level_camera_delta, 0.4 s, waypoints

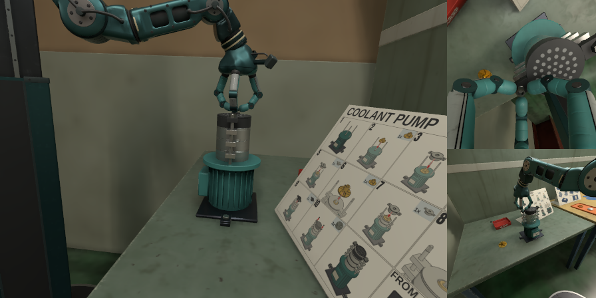R 33 55 650, 0 100 0, -94 0 -34, 19, tips 0 -17 137, 16 9 137, -15 9 136. Base. Camera 287, 1 23 97, 100 -5 0

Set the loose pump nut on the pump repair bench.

R500500500500436500501t500500500i500500500m500500500 B500500500
